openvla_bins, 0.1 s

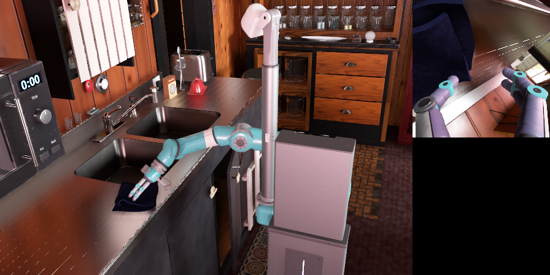R -267 217 1546, -64 76 -11, 5 -10 -99, 62, tips 0 -40 122, 10 36 123, -10 36 123. Camera 1839, -7 -89 -45

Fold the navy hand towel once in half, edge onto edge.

134 129 135 131 123 124 146 128 128 128 128 128 128 128 128 128
